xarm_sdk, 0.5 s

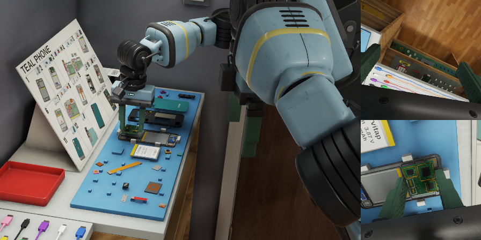R 490 -399 49, 0 0 -100, 97 -26 0, 41. L 330 157 335, 0 0 -100, 0 100 0, 110. Base. Camera 538 923 744, -12 -88 -45, -99 10 7
right.set_servo_cartesian([490.3, -399.4, 49.4, 179.8, -0.2, 75.2])
right.set_gripper_position(319)
left.set_servo_cartesian([330.3, 156.6, 334.8, -179.9, 0.0, -180.0])
left.set_gripper_position(850)
base.move(0.0, 0.0, 0.0)

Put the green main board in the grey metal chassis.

right.set_servo_cartesian([479.5, -420.6, 39.5, 179.9, 0.0, 75.3])
right.set_gripper_position(300)
left.set_servo_cartesian([330.4, 156.7, 334.9, -180.0, 0.0, -180.0])
